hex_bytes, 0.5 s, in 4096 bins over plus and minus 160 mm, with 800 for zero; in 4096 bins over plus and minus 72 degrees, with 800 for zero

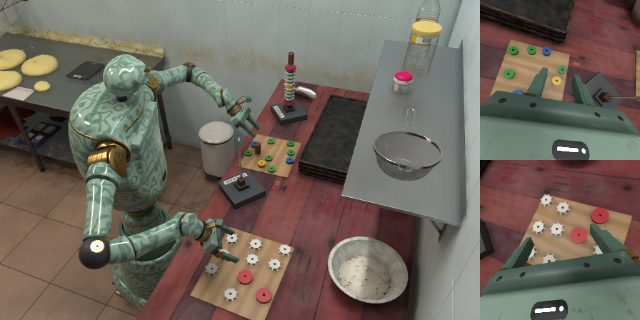R -74 1172 876, 70 70 10, 14 0 -99, 110. L 23 1118 1465, 66 71 -24, -34 -1 -94, 48. Base. Camera 2120, -3 66 75, 100 4 0

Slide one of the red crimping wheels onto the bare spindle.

7BC8068398008008000007CC7FC834800800800916800800800
